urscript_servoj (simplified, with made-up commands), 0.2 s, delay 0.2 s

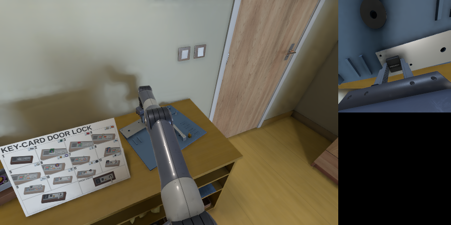R joints 17 83 15 3 76 153, 744 -196 33, 12 2 -99, -16 99 0, 34. Torso joints 478. Base. Camera 13 106 734, 64 -43 -64, -55 -83 0
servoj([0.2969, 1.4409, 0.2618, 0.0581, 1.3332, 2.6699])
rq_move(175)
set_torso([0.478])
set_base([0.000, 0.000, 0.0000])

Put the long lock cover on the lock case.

servoj([0.2937, 1.3555, 0.3066, 0.0507, 1.3783, 2.6259])
rq_move(255)
